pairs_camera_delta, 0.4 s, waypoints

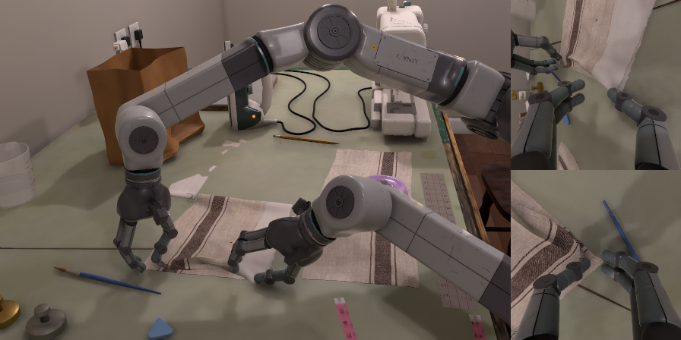R -193 158 933, -3 92 38, -81 20 -55, 15, tips 0 -16 145, 12 17 146, -12 15 146. L -9 165 870, -64 50 59, 75 59 31, 32, tips 0 25 145, 12 -24 147, -12 -24 146. Camera 564, -6 -89 -44

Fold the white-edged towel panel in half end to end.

R: position x=-7 y=+2 z=-2 rotation rx=+0.0 ry=+0.0 rz=+0.1 grip=+3 thumb thumb_x=+0 thumb_y=-2 thumb_z=+1 index index_x=+0 index_y=+0 index_z=+1 middle middle_x=+0 middle_y=+2 middle_z=+1 | L: position x=+0 y=+1 z=+1 grip=+5 thumb thumb_x=+0 thumb_y=+4 thumb_z=+2 index index_x=+0 index_y=+0 index_z=+0 middle middle_x=+0 middle_y=+0 middle_z=+0
